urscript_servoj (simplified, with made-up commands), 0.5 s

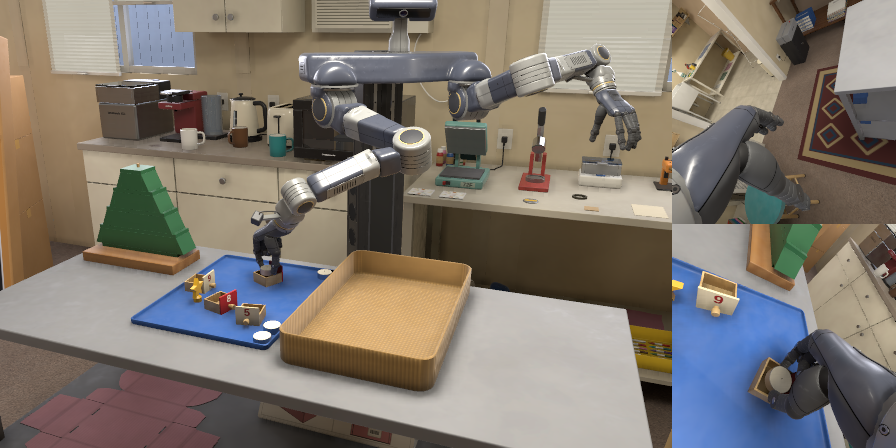R joints -18 74 113 99 -109 -62 85, 246 -448 46, 0 0 -100, -91 -41 0, 21, tips 15 21 124, 15 70 125, 6 45 66, -10 41 59, -22 41 54. L joints 4 110 79 101 -75 -106 -100, 366 473 335, 0 0 -100, -100 0 0, 96, tips 15 12 123, 21 -106 124, 4 -106 125, -13 -107 122, -28 -104 102. Torso joints 617. Base. Camera 1631 -737 629, -90 31 -32, 32 95 0
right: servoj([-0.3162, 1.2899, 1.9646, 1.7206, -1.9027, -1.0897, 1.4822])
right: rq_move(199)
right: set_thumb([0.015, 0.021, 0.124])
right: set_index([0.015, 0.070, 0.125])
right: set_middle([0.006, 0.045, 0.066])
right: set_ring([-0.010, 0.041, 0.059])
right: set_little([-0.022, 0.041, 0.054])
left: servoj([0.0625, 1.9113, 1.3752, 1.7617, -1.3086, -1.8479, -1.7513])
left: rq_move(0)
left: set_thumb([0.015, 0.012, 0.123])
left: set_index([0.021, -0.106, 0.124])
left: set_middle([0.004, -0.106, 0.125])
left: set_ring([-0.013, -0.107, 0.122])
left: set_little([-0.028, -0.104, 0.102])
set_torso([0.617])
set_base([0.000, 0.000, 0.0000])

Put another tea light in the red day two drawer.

right: servoj([-0.3164, 1.2906, 1.9642, 1.7214, -1.9031, -1.0899, 1.4812])
right: rq_move(185)
right: set_thumb([0.015, 0.017, 0.124])
right: set_index([0.015, 0.075, 0.125])
right: set_little([-0.021, 0.041, 0.054])
set_base([0.000, 0.000, 0.0002])
